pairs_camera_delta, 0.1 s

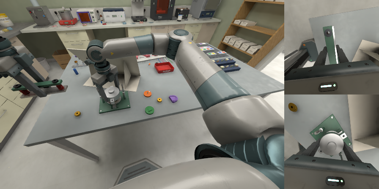R -181 -2 576, 0 67 74, 52 -63 57, 92. L -436 -18 422, 0 67 74, -23 -72 65, 40. Camera 502, 0 -67 -74

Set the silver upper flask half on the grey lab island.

R: position x=+1 y=-35 z=-39 rotation rx=+0.1 ry=-0.1 rz=+0.1 grip=-9 | L: position x=+0 y=-2 z=-2 rotation rx=+0.0 ry=-0.1 rz=+0.1 grip=-10
